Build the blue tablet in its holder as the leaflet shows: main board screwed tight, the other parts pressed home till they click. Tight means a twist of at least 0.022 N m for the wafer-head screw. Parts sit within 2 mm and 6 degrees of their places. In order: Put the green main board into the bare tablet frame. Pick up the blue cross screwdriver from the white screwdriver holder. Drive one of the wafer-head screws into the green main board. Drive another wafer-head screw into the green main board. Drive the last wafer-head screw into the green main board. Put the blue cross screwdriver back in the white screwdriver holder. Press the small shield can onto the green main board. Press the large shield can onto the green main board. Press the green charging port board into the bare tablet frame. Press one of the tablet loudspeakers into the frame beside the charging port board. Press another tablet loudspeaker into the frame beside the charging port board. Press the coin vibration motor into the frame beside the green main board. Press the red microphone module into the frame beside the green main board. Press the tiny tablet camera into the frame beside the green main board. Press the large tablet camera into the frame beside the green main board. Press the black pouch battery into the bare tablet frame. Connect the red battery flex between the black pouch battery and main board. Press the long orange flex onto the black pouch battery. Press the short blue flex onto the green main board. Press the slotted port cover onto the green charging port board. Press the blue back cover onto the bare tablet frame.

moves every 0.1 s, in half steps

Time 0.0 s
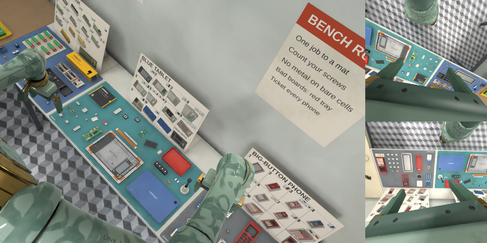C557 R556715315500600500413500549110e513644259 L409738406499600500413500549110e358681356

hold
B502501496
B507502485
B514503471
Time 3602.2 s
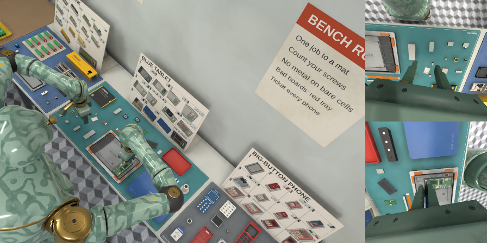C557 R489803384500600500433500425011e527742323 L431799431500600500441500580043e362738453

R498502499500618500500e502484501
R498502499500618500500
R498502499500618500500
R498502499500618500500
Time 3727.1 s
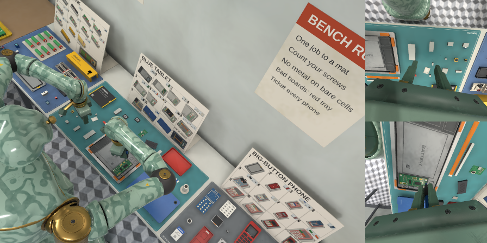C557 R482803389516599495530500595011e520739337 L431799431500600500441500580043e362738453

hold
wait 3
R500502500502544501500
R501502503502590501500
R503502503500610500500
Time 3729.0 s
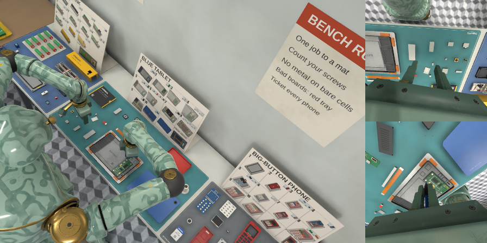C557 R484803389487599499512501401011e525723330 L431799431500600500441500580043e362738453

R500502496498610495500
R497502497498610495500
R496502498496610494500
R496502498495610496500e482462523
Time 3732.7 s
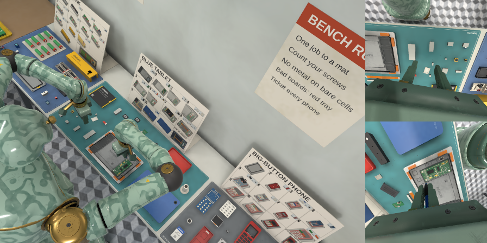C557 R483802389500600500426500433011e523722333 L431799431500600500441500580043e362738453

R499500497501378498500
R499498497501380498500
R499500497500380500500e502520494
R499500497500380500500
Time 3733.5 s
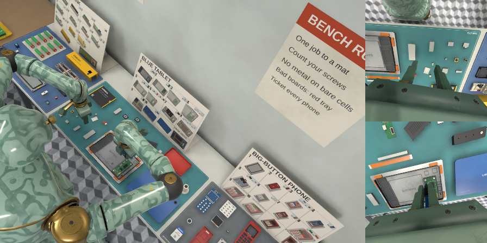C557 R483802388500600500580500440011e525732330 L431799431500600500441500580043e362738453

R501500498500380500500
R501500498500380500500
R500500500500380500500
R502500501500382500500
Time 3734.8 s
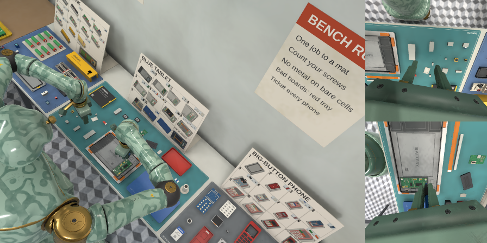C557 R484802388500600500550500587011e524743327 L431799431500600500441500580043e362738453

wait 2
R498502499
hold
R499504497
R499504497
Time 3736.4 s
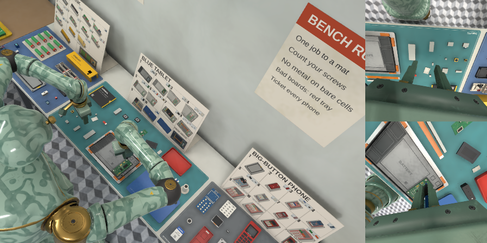C557 R484803388500600500596500528011e524739329 L431799431500600500441500580043e362738453

R498502499500620500500
R498502499500620500500
R498502499500620500500
R498502499500620500500
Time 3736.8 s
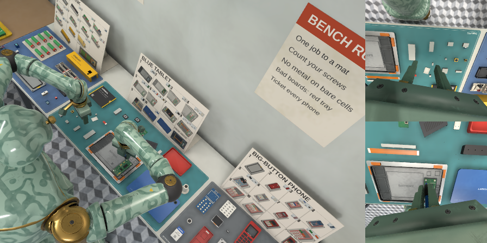C557 R483804388500600500583500444011e524734330 L431799431500600500441500580043e362738453

R497502501500620500500
R497502501500620500500
R497502501500620500500
R497502501500620500500
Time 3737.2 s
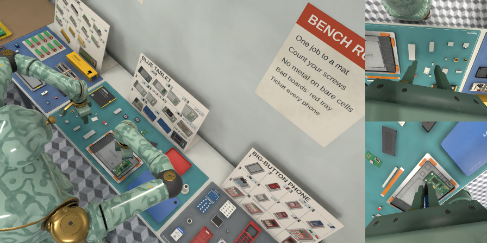C557 R483804388500600501510501401011e524729332 L431799431500600500441500580043e362738453

R499502502500618500500
R499502502499618502500
R500502500499620502500
R500502500500620500500
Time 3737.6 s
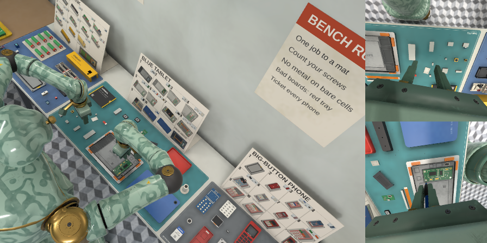C557 R483804389500600500431500428011e523724333 L431799431500600500441500580043e362738453

R500502500500620500500
R500502500500620500500
R502502501499620502500
R502502501499620502500e488466512
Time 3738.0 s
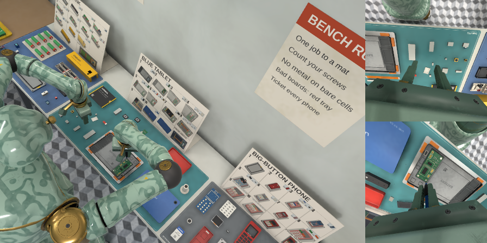C557 R483804389500600500400500507011e522718335 L431799431500600500441500580043e362738453

R500502500500620500500
R499502497501620498500
R500502496502618501500
R499502497502618501500
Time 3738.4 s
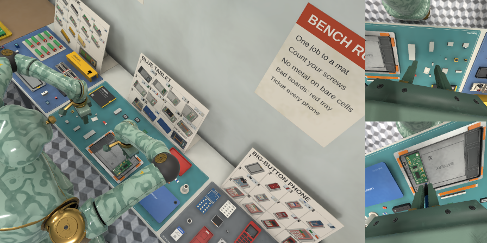C557 R484804389500600500441500581011e519711338 L431799431500600500441500580043e362738453

R499502497499620502500
R499502497499620502500
R496502498500612500500
R498502499500570500500
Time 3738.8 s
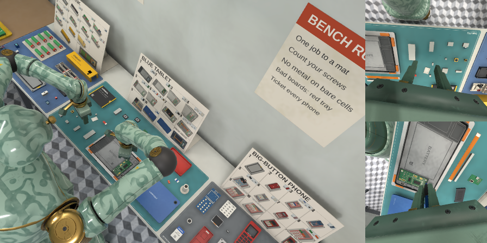C557 R484804388500600500522500597011e515704340 L431799431500600500441500580043e362738453

R498502499500526500500
hold
R498502499502500501500
hold
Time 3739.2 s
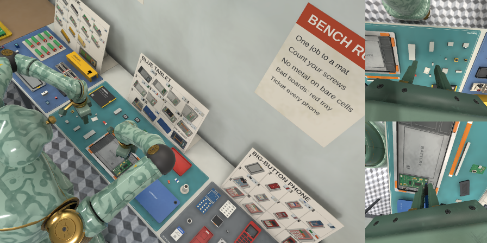C557 R484804388500600500534500594011e514703341 L431799431500600500441500580043e362738453

hold
R498496499
R498492499500490500500
R499492502500450500500
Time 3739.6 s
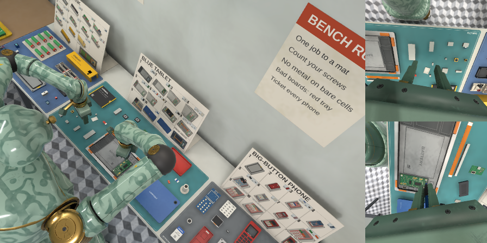C557 R484803388500600500528500596011e515703340 L431799431500600500441500580043e362738453

R499496502500408500500
R499500502500386500500
R500500500500382500500
R499500502500382500500
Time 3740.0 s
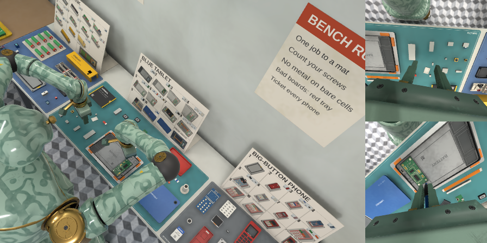C557 R484803389500600500449499586011e519709337 L431799431500600500441500580043e362738453

R499500502500382500500
R497500501501382498500
R498498499501382498500
R496498500498382499500
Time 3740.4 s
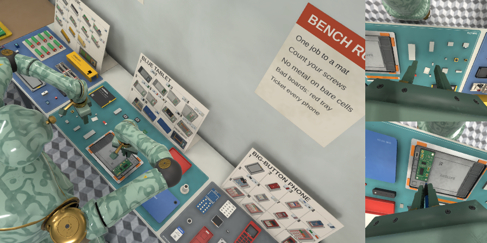C557 R483803389500600500402500517011e521716335 L431799431500600500441500580043e362738453

R496500500498382499500
R498500499500382500500
R499500497500382500500
R497500497500380500500
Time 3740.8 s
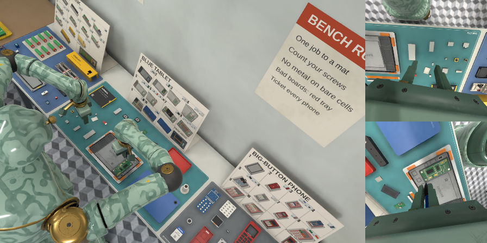C557 R483803389500600500423500436011e523722334 L431799431500600500441500580043e362738453

R497500497500380500500
R499500497500382500500
R499500497500382500500
R499500497500382500500
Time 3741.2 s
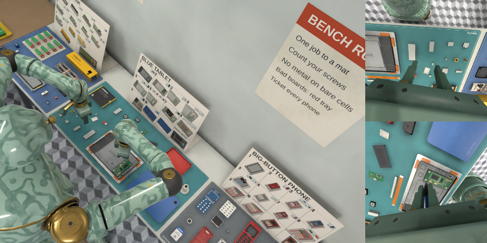C557 R483803389500600500499500400011e524728332 L431799431500600500441500580043e362738453

R502498496502382501500
R502498496502382501500
R500500496501382498500
R499500497501382498500
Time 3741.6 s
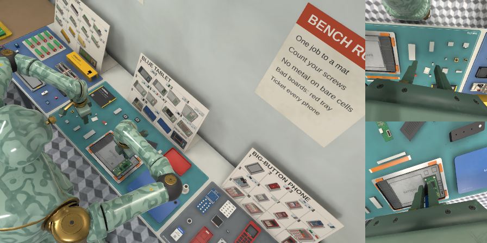C557 R483803388500600500575500434011e524734330 L431799431500600500441500580043e362738453

R501500498500380500500
R503500499500380500500
R503500499500382500500
R503498499500382500500
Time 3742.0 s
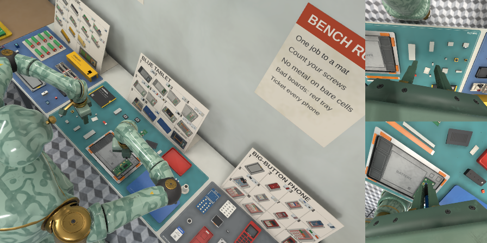C557 R483803388500600500600500504011e524739329 L431799431500600500441500580043e362738453

R503498499500384500500
R502500501500394500500
R500500500500408500500
R500500500500428500500
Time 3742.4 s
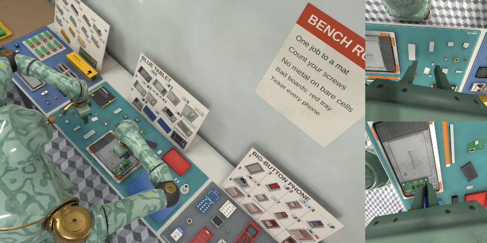C557 R484803388500600500564500577011e524744327 L431799431500600500441500580043e362738453

R500500500500450500500
R500500500500474500500
R500502500
R500504500500498500500
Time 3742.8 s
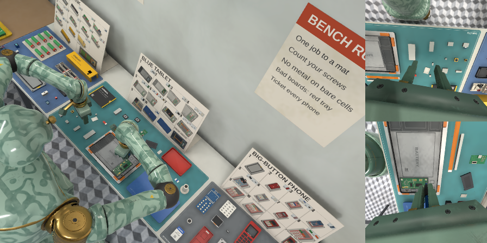C557 R484803388500600500550500587011e523745327 L431799431500600500441500580043e362738453

R498504499
hold
hold
R500500500
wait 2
R498502499501548498500
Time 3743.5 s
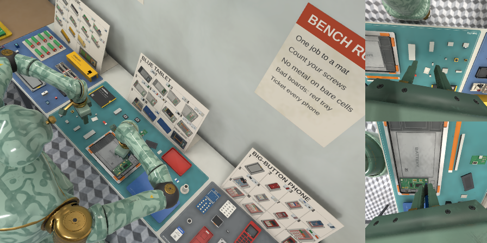C557 R484804388500600500552500585011e523745327 L431799431500600500441500580043e362738453

R496504498501596498500
R496504498500618500500
R498504499499620502500
R498504499500620500500
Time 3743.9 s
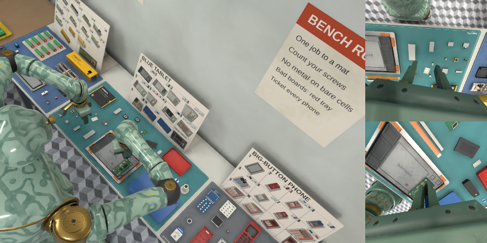C557 R484804388500600500598500517011e524741328 L431799431500600500441500580043e362738453

R498504499500620500500
R498504499500618500500
R498504499500620500500
R497504501501620498500
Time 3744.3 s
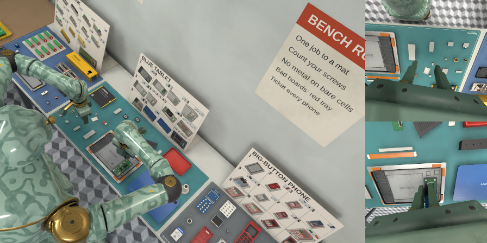C557 R483804388500600500583500445011e524736330 L431799431500600500441500580043e362738453

R497504501501620498500
R499504502500618500500
R499504502500618500500
R500504500500620500500
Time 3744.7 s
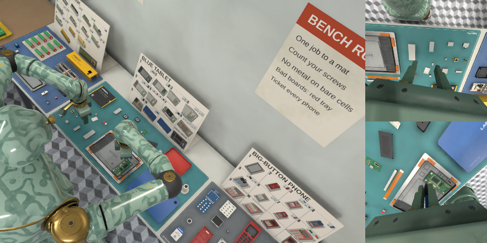C557 R483804389500600500501500400011e524731331 L431799431500600500441500580043e362738453

R500504500500620500500
R500504500500620500500
R500504500500620500500
R500504500500618500500
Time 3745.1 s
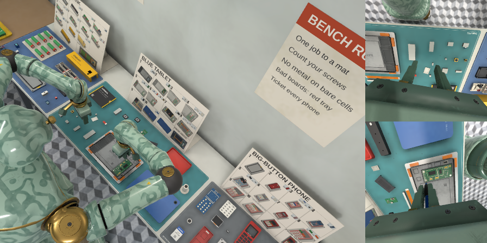C557 R483804389500600500424501435011e523726333 L431799431500600500441500580043e362738453

R500504500500618500500
R502504501499620502500
R502504501499620502500
R501504498500618500500
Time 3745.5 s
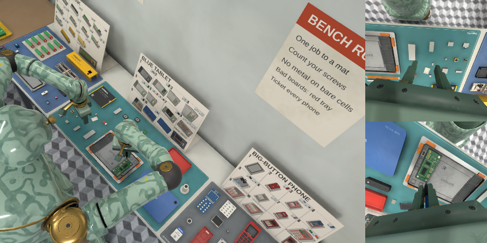C557 R484804389500600500401500516011e522720335 L431799431500600500441500580043e362738453

R501504498501618498500
R501504498500620500500e489468511
R501504498502620501500
R501504498502618501500
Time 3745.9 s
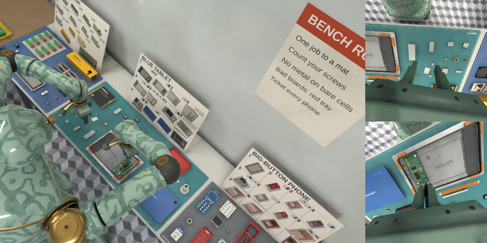C557 R484804389500600500448500585011e520714337 L431799431500600500441500580043e362738453

R499504497500618500500
R499504497500618500500
R499504497500612500500
R499504497502572501500
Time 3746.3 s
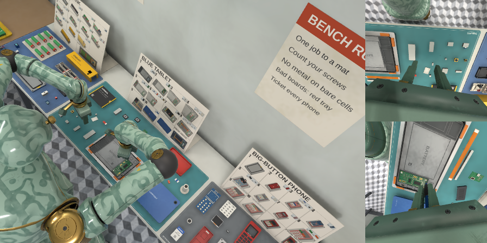C557 R484804388500600500526500597011e517707339 L431799431500600500441500580043e362738453

hold
R498504499500504500500
hold
hold
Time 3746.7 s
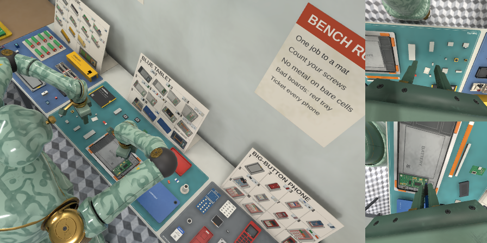C557 R484804388501600500532500595011e516706339 L431799431500600500441500580043e362738453

R500500500
R500494500499490502500
R500494500500450500500
R499496502500408500500
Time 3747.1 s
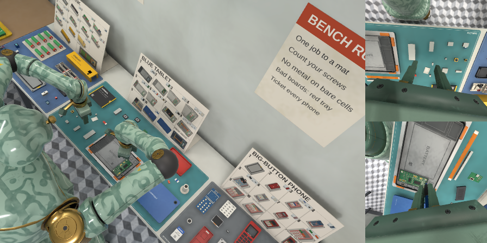C557 R484803389500600500517500598011e517707339 L431799431500600500441500580043e362738453

R499498502500386500500
R499498502500382500500
R499500502500382500500
R497500501500382500500
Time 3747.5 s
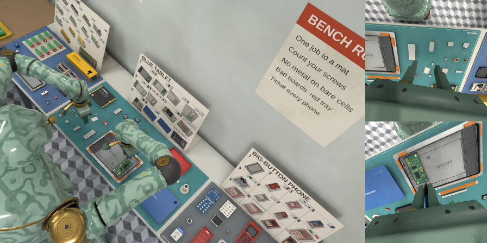C557 R484803389500600500430500571011e520714336 L431799431500600500441500580043e362738453

R498500499500384500500
R498500499500384500500
R496500498501382498500
R496500498501382498500
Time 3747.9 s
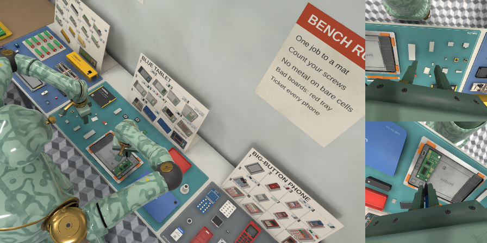C557 R483803389500600501400500494011e522720334 L431799431500600500441500580043e362738453

R496498498500382500500
R498498499498382499500
R499500497500382500500
R497500497500382500500
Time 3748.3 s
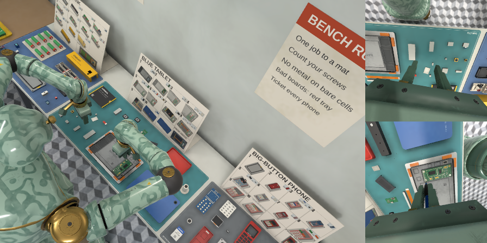C557 R483803389500600500440500420011e523726333 L431799431500600500441500580043e362738453

R499500497500382500500
R499500497501382498500
R499500497501382498500
R499498497500382500500
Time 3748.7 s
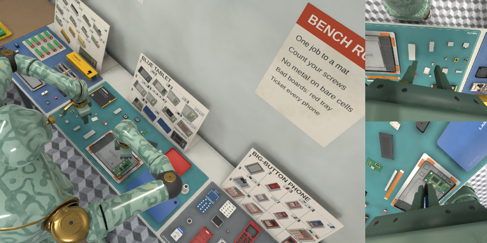C557 R483803388500600500522500402011e524731331 L431799431500600500441500580043e362738453

R500500496500382500500
R502500496500382500500
R501500498500382500500
R501500498500382500500
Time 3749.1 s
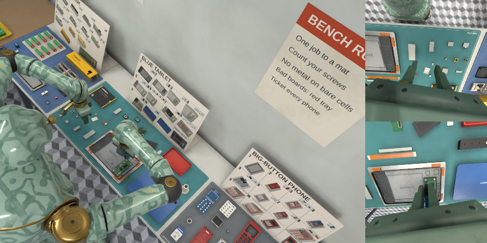C557 R483803388500600500583500444011e524736329 L431799431500600500441500580043e362738453

R503500499500382500500
R503498499500382500500
R502498501500382500500
R502500501500384500500
